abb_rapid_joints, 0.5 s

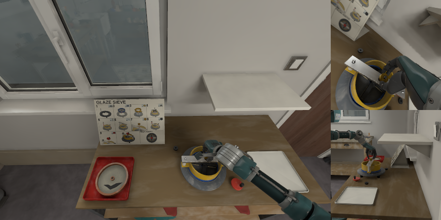R joints 6 52 -32 115 19 -60 48, 462 -230 156, 0 0 -100, 100 -2 0, 22, tips 15 26 124, 24 63 125, 6 64 125, -10 43 56, -22 41 51. Torso joints 856. Base. Camera 134 -9 820, 70 -3 -71, -4 -100 0
MoveAbsJ [5.9,52.1,-32.2,114.5,19.4,-60.4,47.7], vmax, fine, tool0;
g_MoveTo 22.4;
Set_thumb [14.9,26.2,124.1];
Set_index [24.1,62.8,125.5];
Set_middle [5.6,64.4,125.2];
Set_ring [-10.5,42.9,56.2];
Set_little [-21.9,41.5,50.9];
Set_torso [856.3];
Set_base [0.0,0.0,0.0];

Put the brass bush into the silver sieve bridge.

MoveAbsJ [5.7,51.7,-32.4,113.9,19.0,-59.9,47.6], vmax, fine, tool0;
g_MoveTo 7.5;
Set_thumb [14.9,40.2,121.1];
Set_index [22.1,53.8,122.5];
Set_middle [5.5,57.9,123.2];
Set_ring [-10.7,43.2,56.1];
Set_little [-21.5,41.5,50.9];
Set_base [0.1,-0.1,0.0];
